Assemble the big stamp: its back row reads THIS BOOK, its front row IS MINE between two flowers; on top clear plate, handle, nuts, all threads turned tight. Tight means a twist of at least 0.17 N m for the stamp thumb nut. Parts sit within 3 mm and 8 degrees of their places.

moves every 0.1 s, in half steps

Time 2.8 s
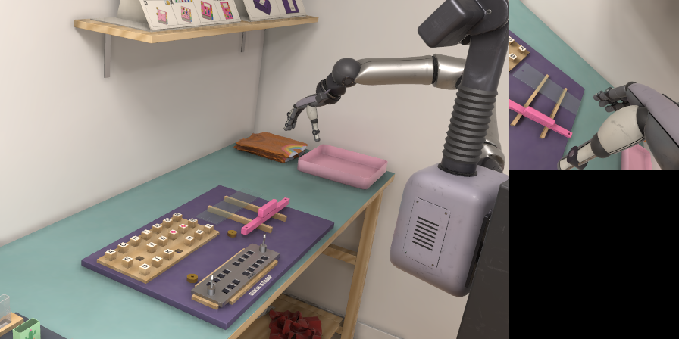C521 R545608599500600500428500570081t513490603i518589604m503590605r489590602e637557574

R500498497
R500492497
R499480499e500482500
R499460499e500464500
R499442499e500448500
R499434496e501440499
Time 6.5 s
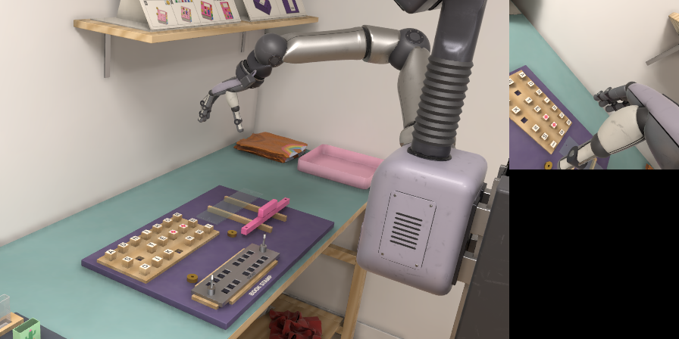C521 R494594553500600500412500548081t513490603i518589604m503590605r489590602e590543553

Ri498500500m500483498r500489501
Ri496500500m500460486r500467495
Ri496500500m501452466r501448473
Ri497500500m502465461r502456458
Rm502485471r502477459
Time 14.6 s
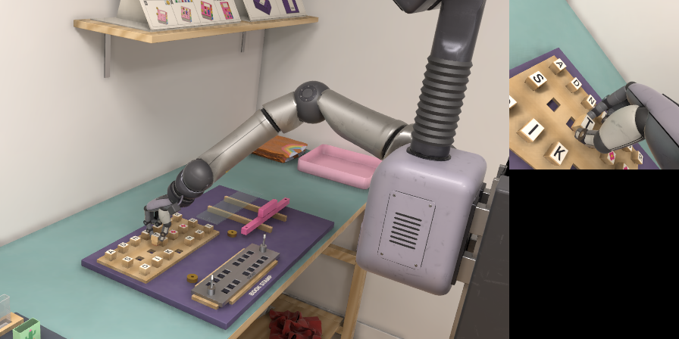C521 R464664547500600500412500548007t513525604i513551605m505537558r491534552e543574544

R597474415m500500497r500500498
R606486406
R610494404m500500497r500500498
R609498402e527478517
R604502406m500500498r500501498e518492513
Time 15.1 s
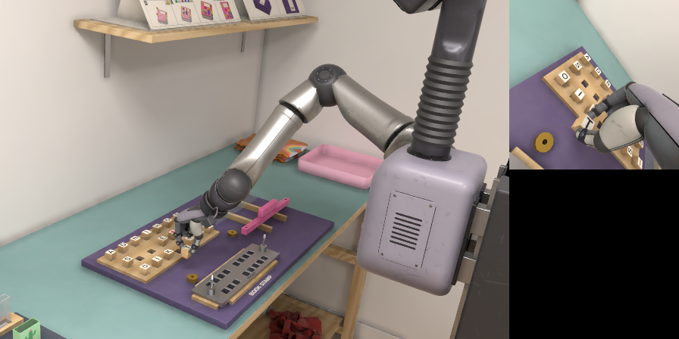C521 R484662529500600500412500548007t513525604i513551605m505537555r491534550e550565548

R596506413
R578514429
R558520447m500501499r500501498
R535518468
hold
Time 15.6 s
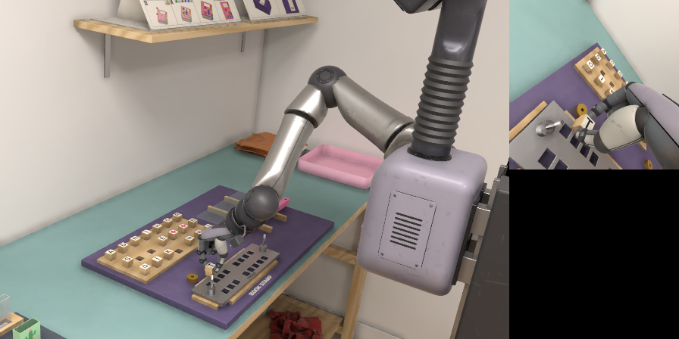C521 R497664518500600500412500548007t513525604i513551605m505537553r491535547e550566549

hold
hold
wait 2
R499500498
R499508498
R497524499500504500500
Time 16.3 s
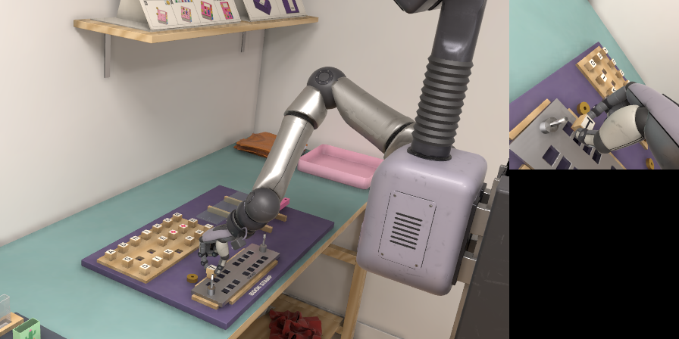C521 R498665518500600500412500548007t513525604i513551605m505538553r491535547e550567549

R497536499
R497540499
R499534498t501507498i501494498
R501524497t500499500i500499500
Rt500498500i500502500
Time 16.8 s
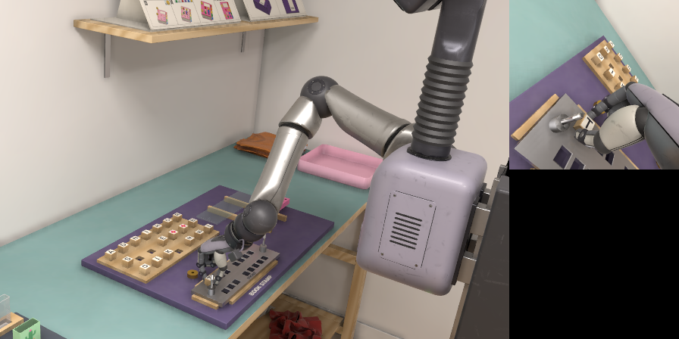C521 R497672518500600500413500549009t513523604i513552605m505538553r491535547e547572548

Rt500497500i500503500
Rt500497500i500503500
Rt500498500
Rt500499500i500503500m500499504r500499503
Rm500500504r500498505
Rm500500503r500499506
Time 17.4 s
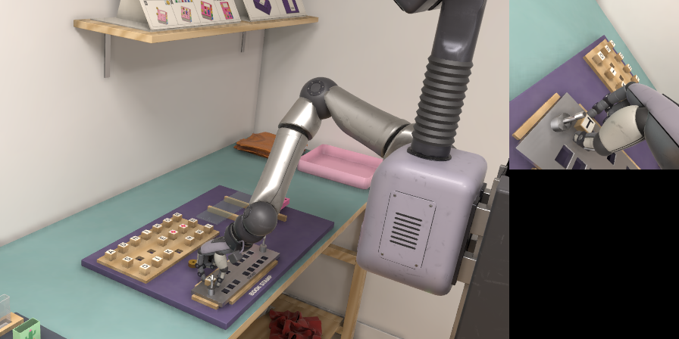C521 R497672518500600500413500549013t512521604i513557605m505537556r491534549e547573548

R501492497m500500505r500499505
R501478497
R496458502500492500500t500499500i499502500m500500504r500500502
R486436507500480500500e532450510
R472432515500458500500i500502500m500500502
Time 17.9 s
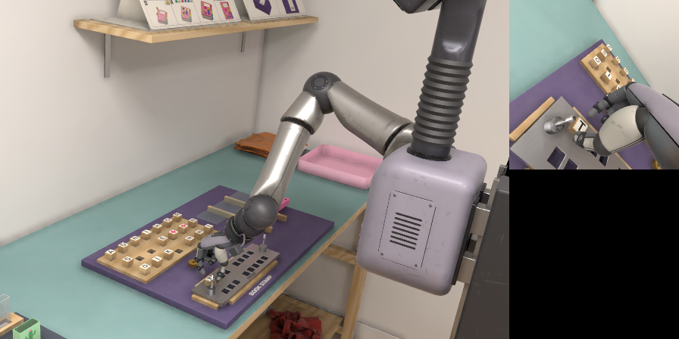C521 R497668518500600500412500547015t512520604i512559605m505537561r491534555e549569548

R452444525500432500500t500499500r500500501
R440464532500412500500
R431482536500400500500
R429490537500396500500
R427496538501394502500
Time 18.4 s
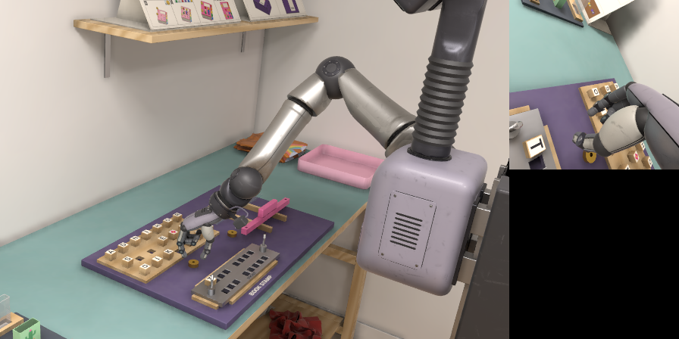C521 R486661524501600500400501494016t512519604i513560605m505537563r491534556e553561548

R427496537499394503500
R428496536498394501500
R433502535500398500500
R436514534500402500500
R444530532502414499500
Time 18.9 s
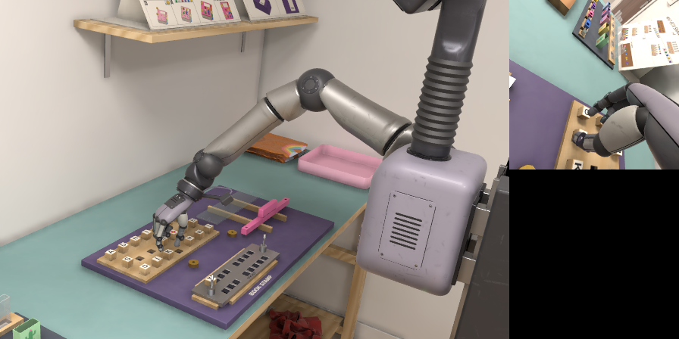C521 R471661531499600500427500431016t512519604i513560605m505537563r491534556e542569541

R459546521500436500500
R475550513500458500500
R489538506
hold
hold
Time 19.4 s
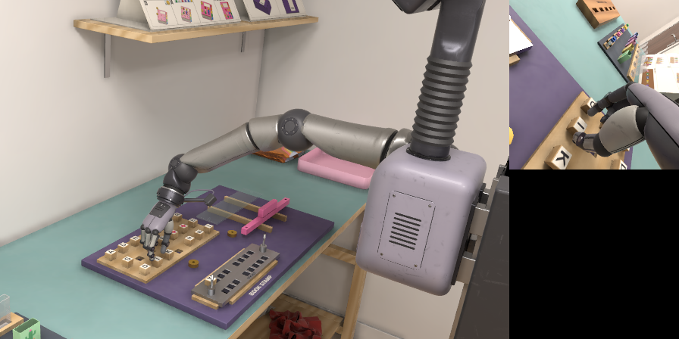C521 R466669535500600500451500413016t512519604i513560605m505537563r491534556e536589537

hold
hold
hold
R499510498t501501500i500498500
R499522498t501506499i501494499m500500499r500500499
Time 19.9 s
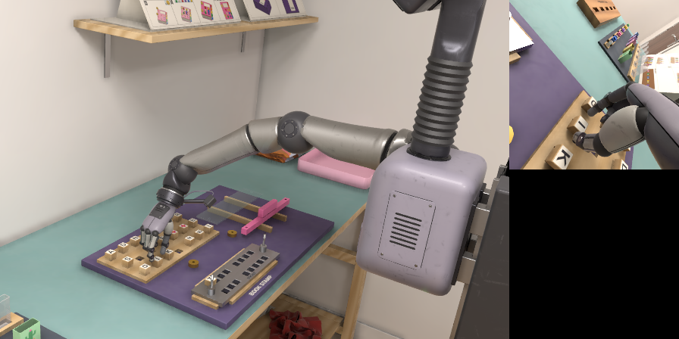C521 R466670535500600500451500413016t512519604i513560605m505537563r491534556e536590537

R501524497t500505500i500495500m499500500r500501500
Ri500496500m499500500r500501500
Rt499502501i499497501m500500501r500500501
R502498499t500503500i500496500
R502484499t500504500i500495500
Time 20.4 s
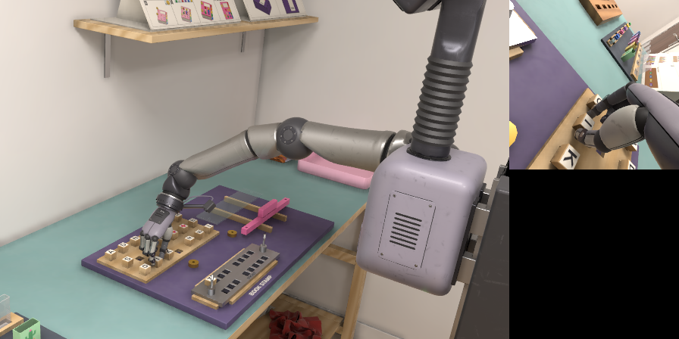C521 R466673535500600500451500413008t512524605i513554606m505537563r491534556e535593536

R502468499502502499500t500502499i500496499r500500499
R505446497502516499500t501507498i501492498m500500498r500500498
R513432495500534500500t501512497i502488496m500500497r500500497
R526438493500560500500t501514496i502487495e535372527
R538456491500582500500i502487495m500500497r500500498e543376525
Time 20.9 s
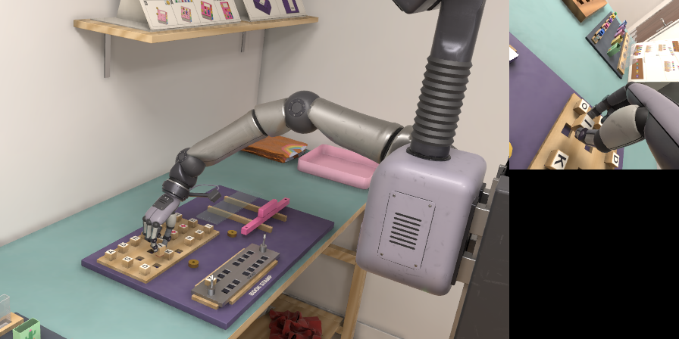C521 R467663534500600500435500424006t512525604i513552605m505537560r491534553e538579540

R545478490500598500500t501514496m500500497r500500498e547392520
R548490488499604498500r500500498
R549496490499606498500m500500497r500500498
R549498490499608498500
R549500490502608499500m500500497r500500498
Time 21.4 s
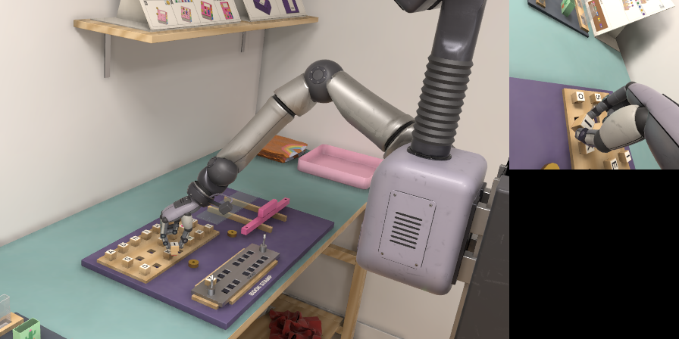C521 R476661533500600499401500484006t512525604i513551605m505537556r491534551e547563543

R549500490502608499500
R549498490502608499500e511496508
R549498490502608499500t502514496m500501498r500501498e498500496
R547498491502608499500e485502485
R547500491502608499500e473506474
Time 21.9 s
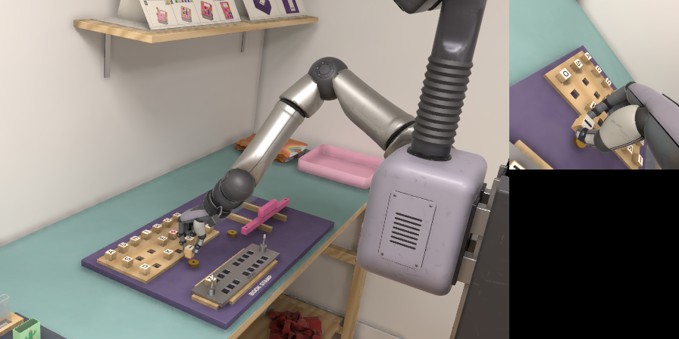C521 R485661531500600499416500554007t512525604i513552605m506538553r491535548e549561545

R546498489502608499500e468508469
R546498489502608499500r500501499
R546498489502608499500
R546500489502608499500
R545500490501608497500
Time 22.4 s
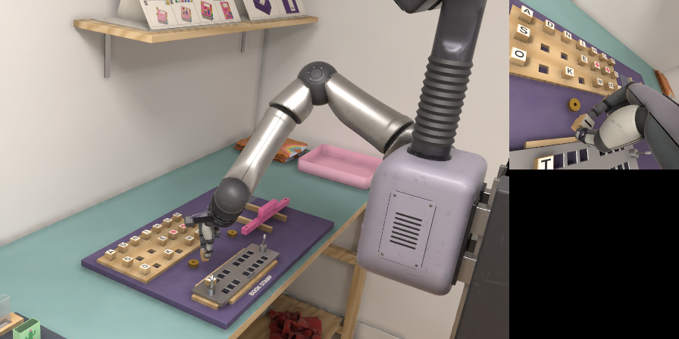C521 R494661529499600499473500596007t512525604i513552605m506538553r491536547e543563539

R545500490501608497500
R544502488501604497500
R542504489502598499500
R536514490502580499500
R528522492500562500500
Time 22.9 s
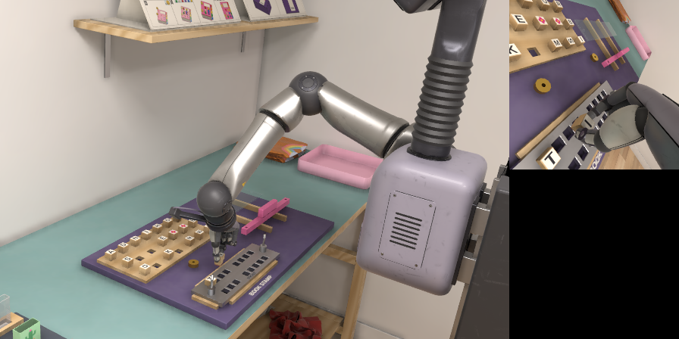C521 R502663528500600500537500593007t512525604i513552605m506538553r491536547e539568537

R517520493500538500500
hold
hold
R502500499
hold
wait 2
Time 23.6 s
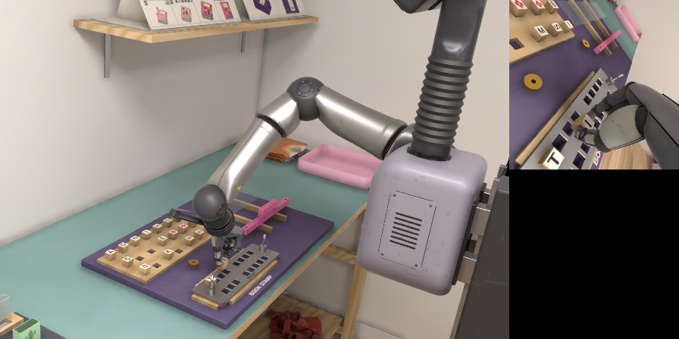C521 R503665528500600500548500588007t512525604i513552605m506538553r491536547e538571537

hold
hold
R500500500
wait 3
R502514499500502500500
R504528498
R504538498
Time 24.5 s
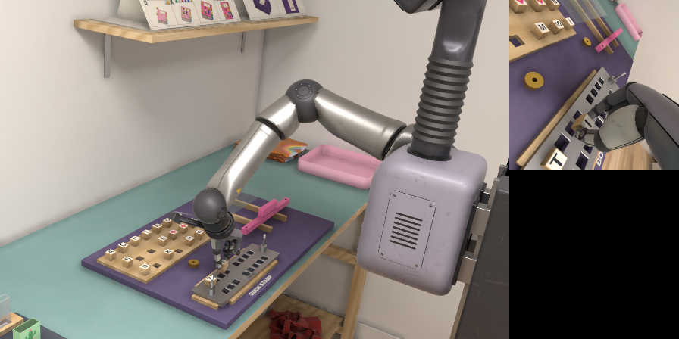C521 R503668528500600500549500587007t512525604i513552605m506538553r491536547e538573537

R501536497t501511497i501491497
R499528498t500504499i500497499
R499518498t500499500i500501500
Rt500498500i500502500
Rt500496500i500503500
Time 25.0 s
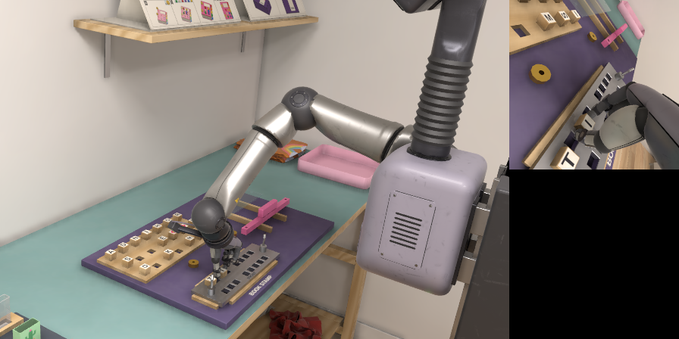C521 R503672528500600500549500587010t512523605i513554605m506538553r491536547e536576536

R501500497i500503500
hold
Ri500502500m500499504r500499504
Rm500500505r500498505
R502496499m500500505r500498506
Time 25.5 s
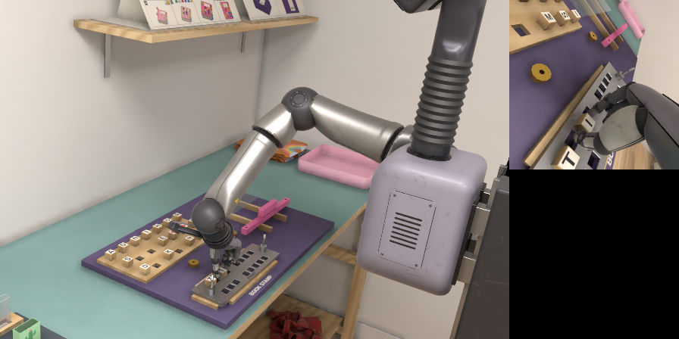C521 R503672528500600500549500587014t512521605i513557605m506537557r492534551e536576536

R502484499m500501503r500499505
R498468501500498500500t501498500i500502500m500500502
R488446511500488500500m500500502r500500502
R474434527500474500500
R449438554500446500500t500499500m500500502
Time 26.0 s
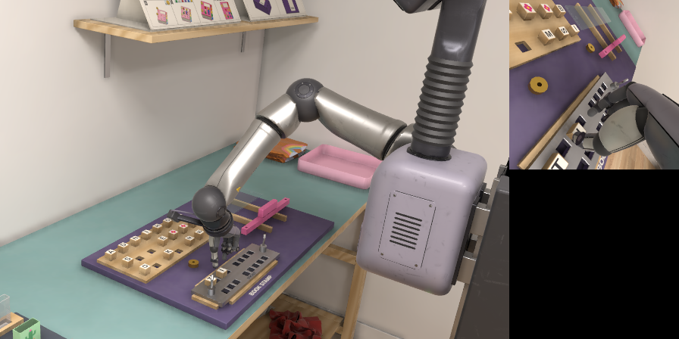C521 R501665530500600500542500591017t513519605i513559605m506537560r492534555e538572537

R427454579500424500500
R409472598500404500500
R400486607502396499500
R398492611503392501500m500499501
R397496613503392501500
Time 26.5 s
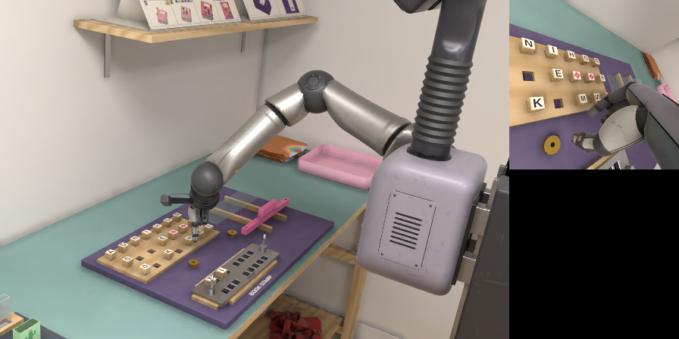C521 R483660549501600499480501598017t513519605i513560605m506537562r492534555e543568543

R399498612501392502500
R400500610501394502500
R408508600501402502500
R417516591502412504500
R432528577502426504500
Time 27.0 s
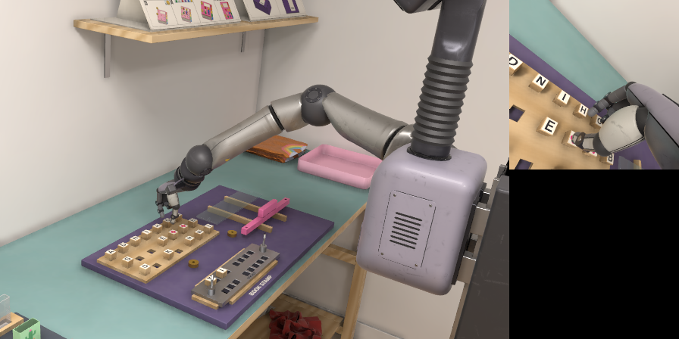C521 R465662568502600499424502565017t513519605i513560605m506536562r492534555e547577549

R449542558503446505500
R467550540502464504500
R483540520
hold
hold
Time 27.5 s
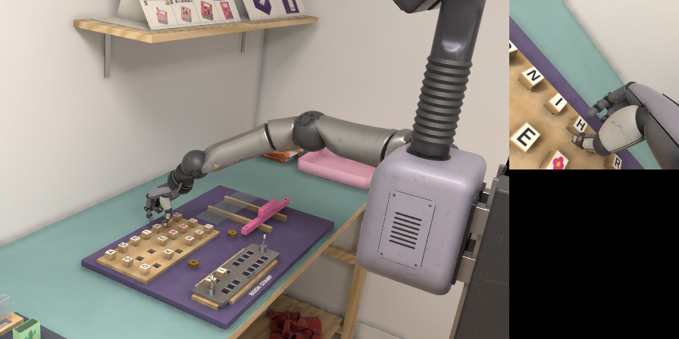C521 R459669575501600500412501548017t513519605i513560605m506536562r492534555e545592549

R499500498
hold
hold
hold
R503510496t500502500i500498500
R503522496t500507499i500494499m500500499r500500499
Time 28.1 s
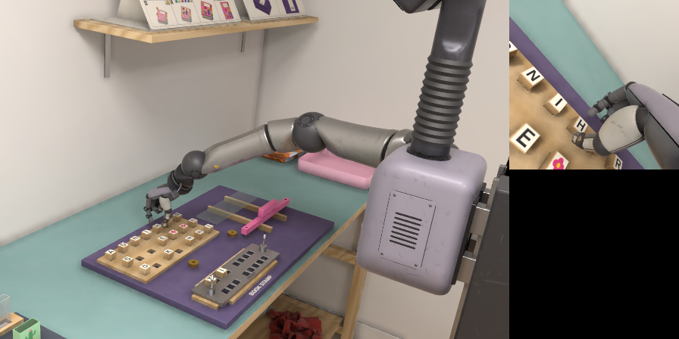C521 R459670575500600500412500548016t513519605i513559605m506536562r492534555e545593549

R503524496t500505500i500495500m499500500r500500501
R500516496t500504500i500495500
Rt500503500i500497500m500500501r500500501
R501498497t499503500i500495500
R501486497t499500500i500499500
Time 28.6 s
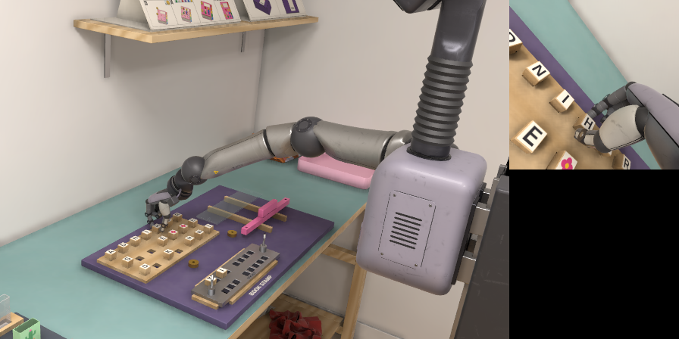C521 R459673575500600500412500548008t513524605i513554605m505536562r492534556e545595548

R503470496t501505499i501494499m500500499r500500499
R512446485t502510497i502490497m500500497r500500497
R523430467t502513496i502488496
R548438436m500500497
R571456408t501513496i502487495m500500497r500500498
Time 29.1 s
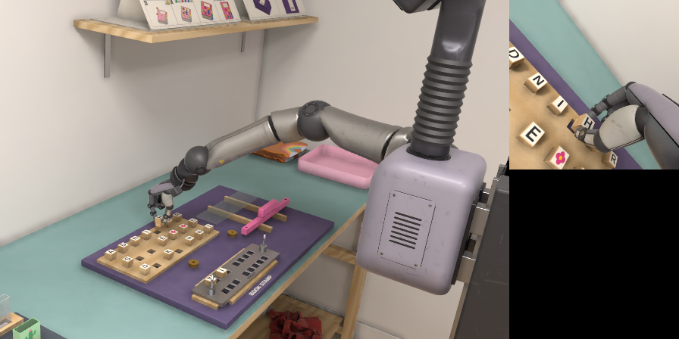C521 R462664571500600500412500548006t513526604i513552605m505536559r492534553e548584551

R588478388i502487496r500500498
R595490380m500500497r500500498e546428519
R598496378e545454521
R597498376m500500497r500500498e541472521
R595498375e531482515
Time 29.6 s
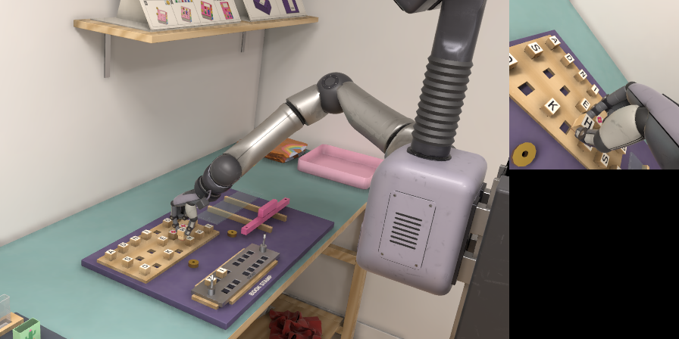C521 R479662550500600500413500549006t513526604i514552606m506537555r492534550e556570555

R592498375e522490511
R589500378m500501498r500501498
R585504387
R570514409
R552522432
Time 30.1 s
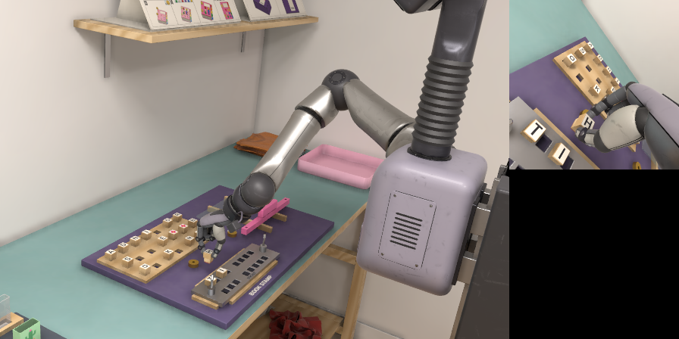C521 R496662528500600500413500549006t513526604i514552606m506538553r492535548e558569556

R529520457r500501499
R515512476
R506504490
hold
hold
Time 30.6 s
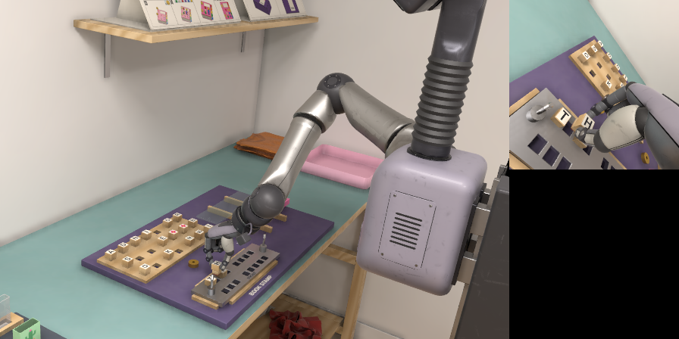C521 R500665522500600500413500548006t513526604i514552606m506538553r491536547e556571555

hold
R499514498500502500500
R497528499500506500500
R497540499
R499540498t502509498i501490497r500501500
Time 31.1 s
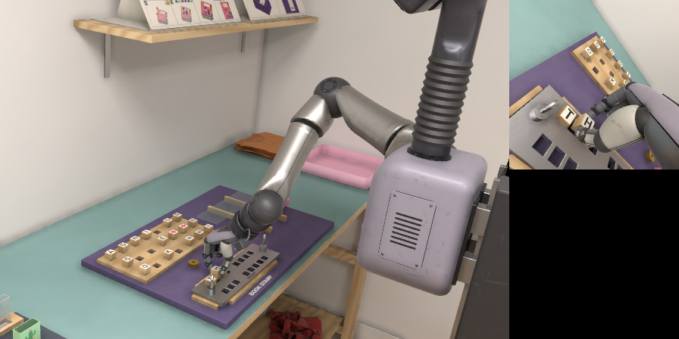C521 R500669523501600500414501550006t513526604i514552606m506538553r491536547e555573555

R500530500t500503499i500497499r500501500
R502518499t500499500i500501500r500499500
Rt500498500i500502500r500499500
R501502497t500497500i500503500
R501500497t500497500i500503500
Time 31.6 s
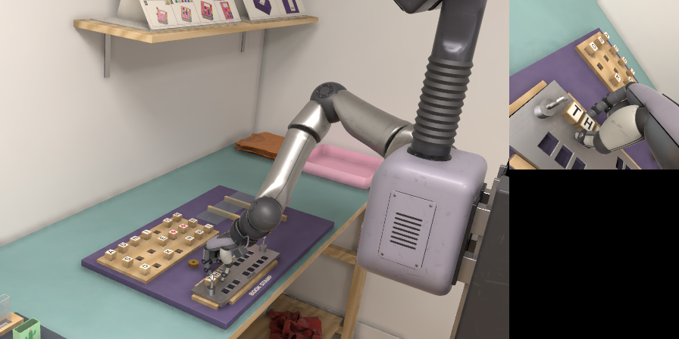C521 R500672523500600500414500551011t513523604i514555606m506538553r492535547e553576555

hold
Rt500499500i500502500m500499504r500499504
Ri499501500m500500505r500498505
R501496497m500500505r500498505e505504504
R501486497m500500505r500500505
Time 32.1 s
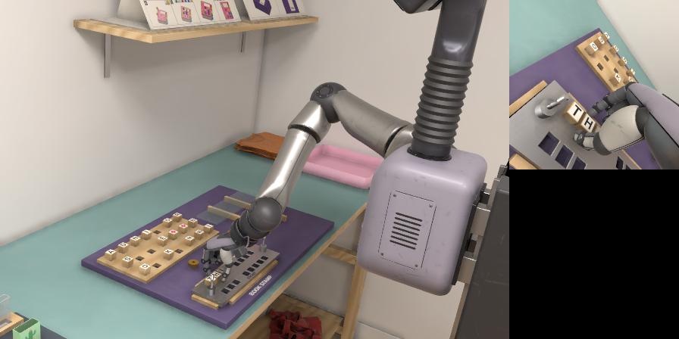C521 R500672523500600500414500551013t513521604i513557606m506537558r492533552e553576555

R500470500501502502500t500498500i500502500m500499504
R496448514501512502500
R491432530500528500500m500500502r500500501
R483438559500554500500r500500501
R476454583500576500500
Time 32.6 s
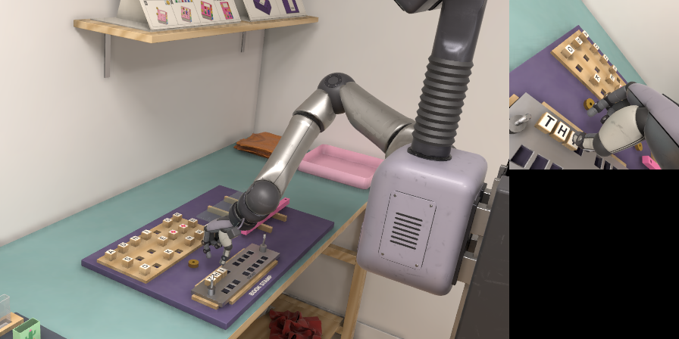C521 R499662528500600500424500564016t513519604i513559606m506536562r492534555e556571556

R472474601500594500500m500500501e497502499
R469486609500600500500
R471494612500604500500
R469498613500604500500
R469500613502604499500
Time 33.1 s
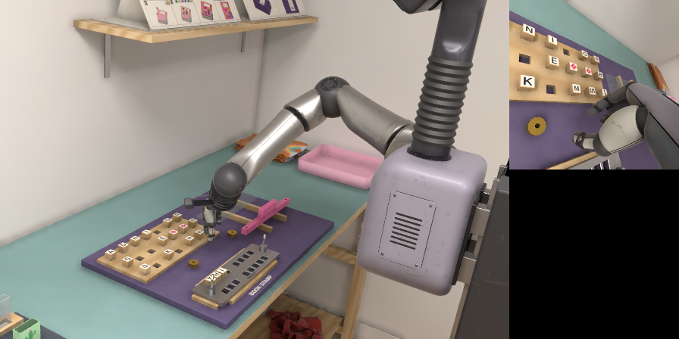C521 R493660548500600499474500597016t513519604i513559606m506536562r492534556e554573555

R469500613502604499500
R470510611502600499500
R473524603500594500500
R480542578501574502500
R487552552501550502500
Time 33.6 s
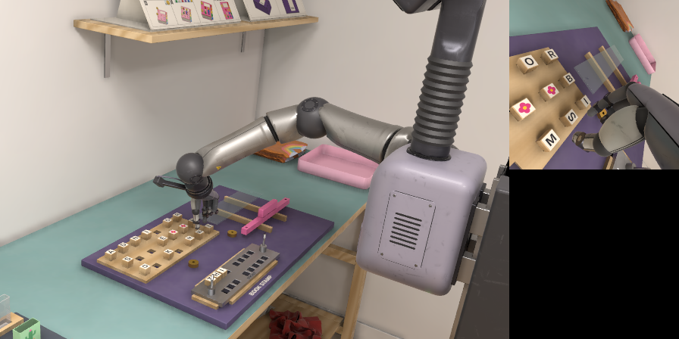C521 R487665570500600499541501591016t513519604i513559606m506536562r492534556e545584549

R493542526
R498526510503512501500
hold
hold
hold
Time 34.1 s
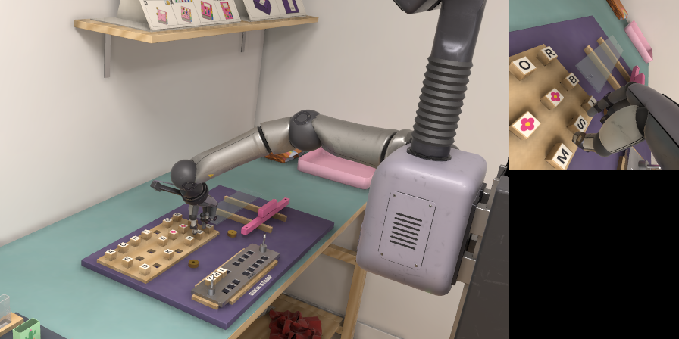C521 R486669572500600500549500587016t513519604i513559606m506536562r492534556e542591546

hold
R500510500i500498499
R500520500500498500500t500505500i500494499m500500499r500500499
R500522500t500503500i500496500m499500500r500499500
R500514500t500504500i500496500r500499500
Rt500504500i500496500m500500501r500500501
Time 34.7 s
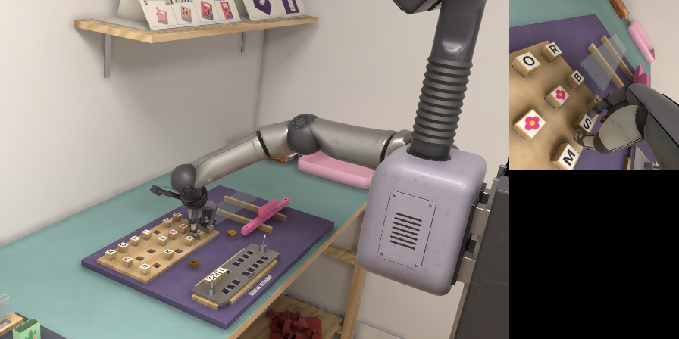C521 R486672572500600500548500588010t513523604i513555605m505536562r492533555e542593545

Ri500495500
R501486497t500504500i500498500
R501470497500502500500t500503499i500496499r500500499
R505446488500512500500t500508498i501492497m500500498r500500498
R511432474500528500500t501512496i502488495m500500497r500500497
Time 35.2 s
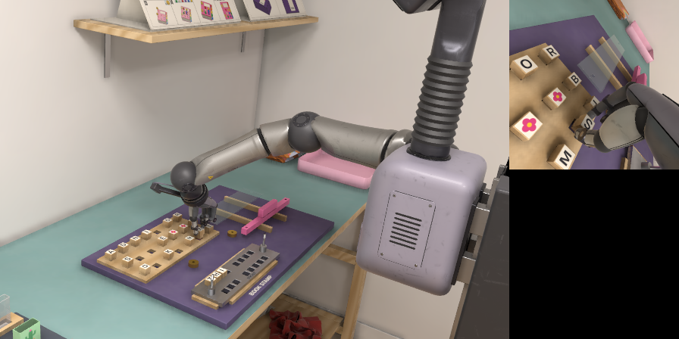C521 R486670572500600500549500587007t513525604i513552605m505536562r492534555e542591545

R523438449500552500500i502489496
R532456429500576500500t501513496i502488496m500500497r500500498
R541476415500592500500m500500497r500500498
R545488409500600500500r500500498
R545494406499604498500m500500497r500500498
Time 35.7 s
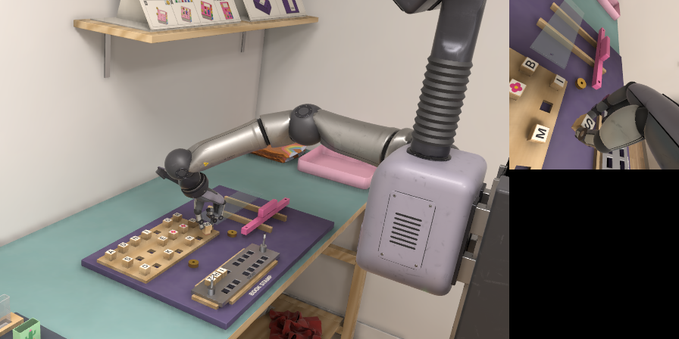C521 R491662562499600500579501561006t513525604i513552605m506537558r492534552e541587545

R547498405499604498500
R547498405499604498500m500500497r500500498
R547500405499604498500
R544502409499602498500
R541506415499596498500m500501498r500501498
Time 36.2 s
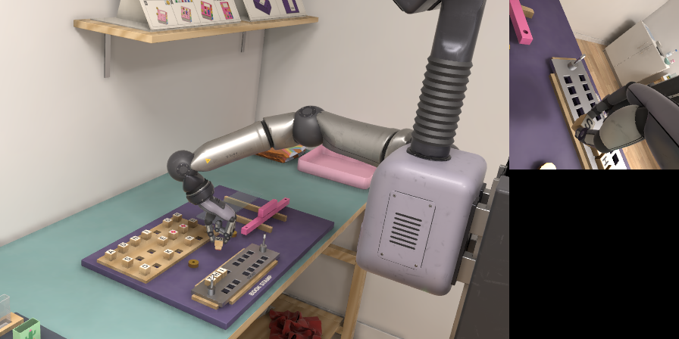C521 R501661543499600501599501490006t513525604i513552605m506537554r492534549e544589548

R534514428499578498500
R527520445499560498500
R517518464497538499500
Rr500501499
hold
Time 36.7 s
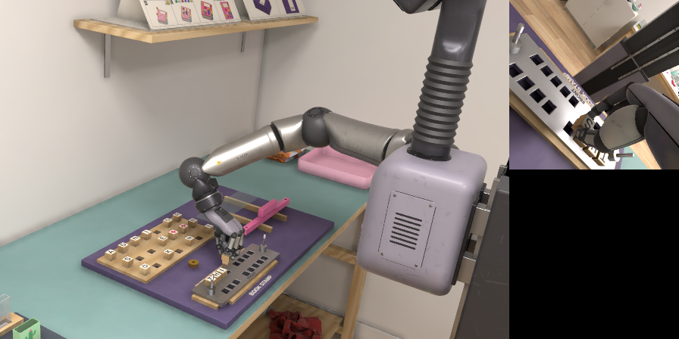C521 R506664533500600500589500454007t513525604i513552605m506538553r492535548e549590553

hold
hold
R501516497
R504530498500498500500
R504540498
